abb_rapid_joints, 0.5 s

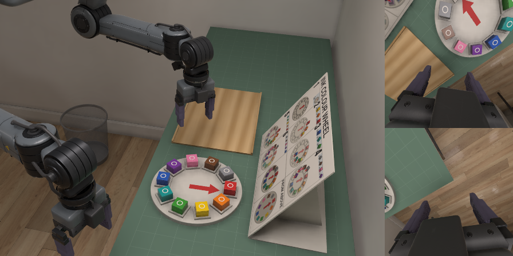R joints -14 -1 3 112 -1 -97 -2, 349 -258 957, 0 0 -100, 0 -100 0, 94. L joints -22 -4 5 116 -23 -94 -15, 299 230 945, 0 0 -100, -53 -84 0, 80. Torso joints 643. Base. Camera 790 -589 1641, -41 68 -61, 85 53 2
T_ROB_R: MoveAbsJ [-14.2,-0.8,2.6,111.6,-0.8,-97.5,-1.9], vmax, fine, tool0;
T_ROB_R: g_MoveTo 94.0;
T_ROB_L: MoveAbsJ [-22.1,-3.8,4.5,116.1,-22.9,-94.0,-15.1], vmax, fine, tool0;
T_ROB_L: g_MoveTo 80.1;
Set_torso [643.4];
Set_base [0.0,0.0,0.0];

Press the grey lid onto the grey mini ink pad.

T_ROB_R: MoveAbsJ [-14.2,-0.7,2.5,111.7,-0.8,-97.4,-1.8], vmax, fine, tool0;
T_ROB_L: MoveAbsJ [-22.8,-4.0,5.0,116.8,-23.0,-94.2,-15.4], vmax, fine, tool0;
Set_base [0.1,-0.1,0.0];
